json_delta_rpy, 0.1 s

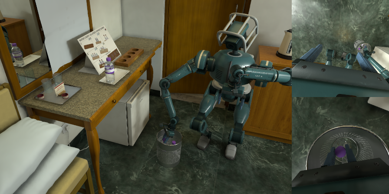R 324 -372 239, 23 -27 -93, -74 -67 1, 30. L 474 81 821, 0 0 -100, 0 -100 0, 110. Base. Camera 1710 196 1580, -75 -40 -53, -47 88 0

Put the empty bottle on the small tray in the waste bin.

{"right": {"position": {"x": -0.2, "y": 0.3, "z": -11.3}, "grip": 0.13}}
